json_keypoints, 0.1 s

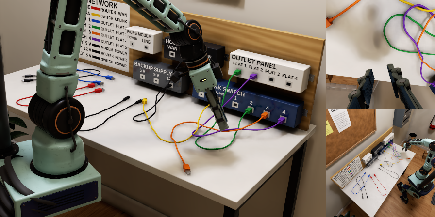R 491 -100 920, 35 -25 -90, 60 80 1, 32. Base. Camera -345 -1007 1492, 52 75 -41, 83 -55 4
{"arm": {"points": [449.0, -69.7, 1028.3, 475.4, -120.5, 919.7, 506.4, -78.9, 920.2]}, "base": [0.0, 0.0, 0.000]}

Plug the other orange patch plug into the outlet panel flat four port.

{"arm": {"points": [436.7, -65.0, 1028.9, 454.2, -119.7, 920.4, 491.6, -83.6, 920.7]}}
